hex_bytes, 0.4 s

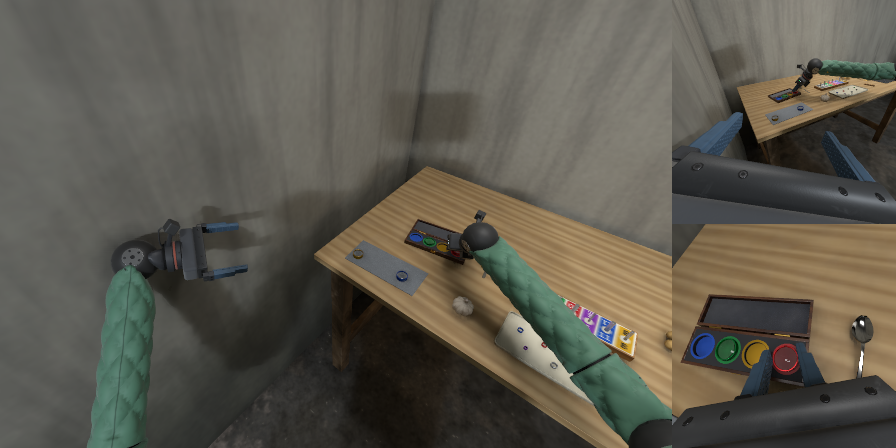R 403 725 734, 12 77 62, 98 0 -19, 34. L -236 529 538, 90 19 39, 33 29 -90, 110. Camera 765, 0 65 76, 100 0 0

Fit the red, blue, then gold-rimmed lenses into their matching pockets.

7E07FE829800800800C74800800800800800800000
